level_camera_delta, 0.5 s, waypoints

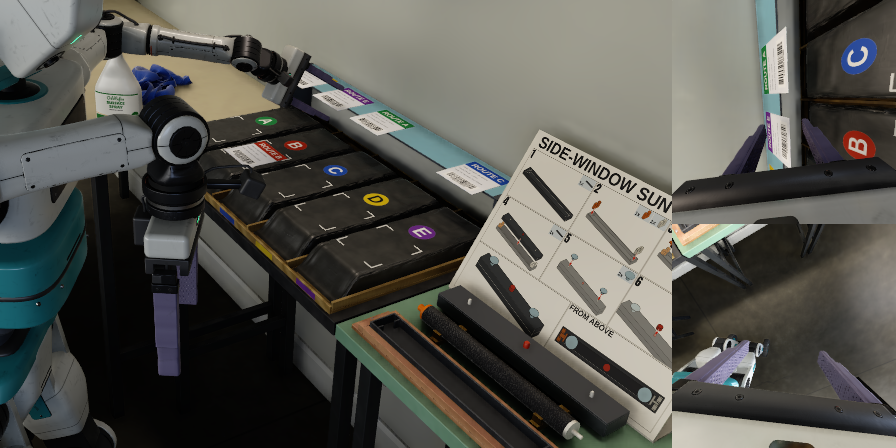R -145 629 820, 0 100 0, 0 0 -100, 128. L 39 741 1860, 73 54 42, -39 83 -39, 66. Base. Camera 1780, 3 50 87, 100 -7 0

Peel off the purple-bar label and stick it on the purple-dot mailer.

R500500500 L515502511500500500500
